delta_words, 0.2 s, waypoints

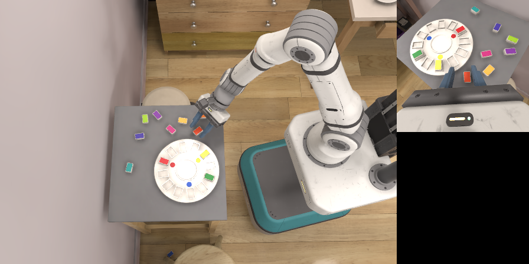R -4 1213 429, -49 76 -43, -66 0 75, 40. Base. Camera 2072, 0 95 33, 100 0 0

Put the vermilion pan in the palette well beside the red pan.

R left 3 down 13 away 11 cw 2
